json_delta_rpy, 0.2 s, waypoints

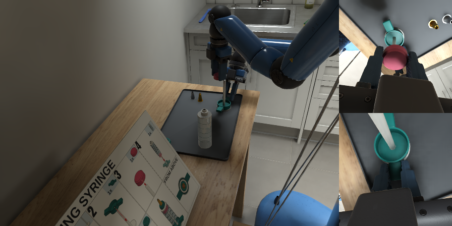R 424 -146 31, 12 57 -81, 98 -20 0, 21. L 453 -81 171, 0 1 -100, 70 -71 0, 39. Base. Camera 238 876 696, 34 -74 -58, -93 -36 -9

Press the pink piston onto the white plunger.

{"right": {"position": {"x": -0.2, "y": -0.1, "z": -0.3}, "rotation": {"roll": -0.1, "pitch": 0.0, "yaw": 0.0}, "grip": 0.00}, "left": {"position": {"x": -15.9, "y": -18.8, "z": -8.3}, "rotation": {"roll": -0.3, "pitch": 0.4, "yaw": 3.5}, "grip": 0.31}, "base": {"forward": 0.0, "left": 0.1, "turn_left": 0.0}}
